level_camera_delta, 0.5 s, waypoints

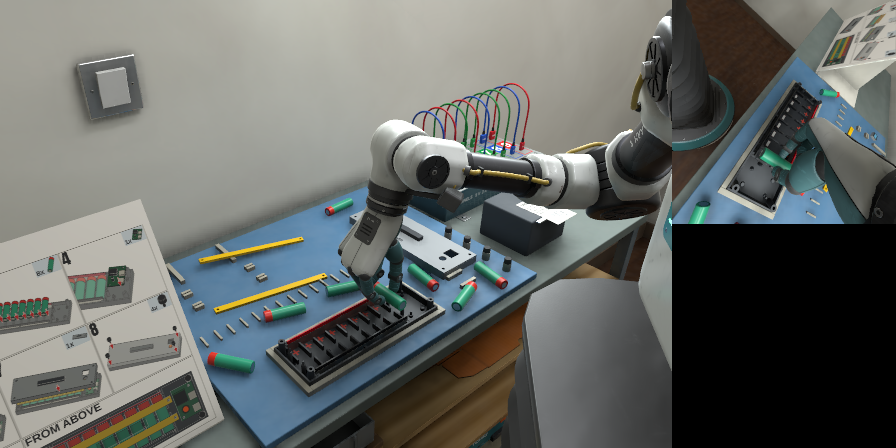R 69 530 685, 26 94 21, -74 34 -59, 5, tips 15 32 124, 16 60 125, 7 45 62, -10 42 56, -22 41 51. Base. Camera 595, -1 51 86, 100 1 0

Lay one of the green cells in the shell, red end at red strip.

R501512499500501499495t501509498i501491497m500500500r500500500l501499500 B500500500
